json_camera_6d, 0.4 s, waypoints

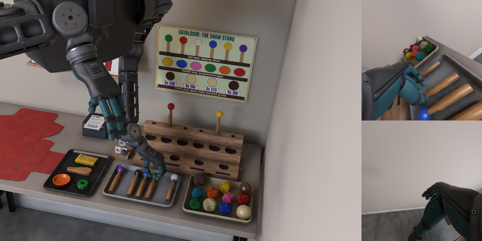R -165 -2 932, -7 85 53, 68 43 -60, 96, tips 15 -12 123, 21 106 124, 4 106 125, -13 107 122. L -111 227 1736, -4 80 60, -98 -15 14, 18, tips 15 -30 124, 24 -63 125, 6 -64 125, -10 -40 66. Base. Camera 1170, 7 -85 -53
{"right": {"position": [-0.165, -0.002, 0.932], "rotation": [0.732, -0.319, 0.602, 0.678, 0.428, -0.597], "gripper": 0.096, "thumb": [0.015, -0.012, 0.123], "index": [0.021, 0.106, 0.124], "middle": [0.004, 0.106, 0.125], "ring": [-0.013, 0.107, 0.122]}, "left": {"position": [-0.111, 0.227, 1.736], "rotation": [-0.201, 0.585, -0.786, -0.979, -0.155, 0.136], "gripper": 0.018, "thumb": [0.015, -0.030, 0.124], "index": [0.024, -0.063, 0.125], "middle": [0.006, -0.064, 0.125], "ring": [-0.010, -0.040, 0.066]}, "base": [0.000, 0.000, 0.000]}

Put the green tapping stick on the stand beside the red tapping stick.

{"right": {"position": [-0.165, -0.002, 0.932], "rotation": [0.732, -0.320, 0.602, 0.678, 0.429, -0.597], "gripper": 0.096, "thumb": [0.015, -0.012, 0.123], "index": [0.021, 0.106, 0.124], "middle": [0.004, 0.106, 0.125], "ring": [-0.013, 0.107, 0.122]}, "left": {"position": [-0.113, 0.253, 1.753], "rotation": [-0.201, 0.582, -0.788, -0.978, -0.160, 0.132], "gripper": 0.019, "thumb": [0.015, -0.030, 0.124], "index": [0.023, -0.063, 0.125], "middle": [0.006, -0.064, 0.126], "ring": [-0.010, -0.040, 0.067]}, "base": [0.000, 0.000, 0.000]}
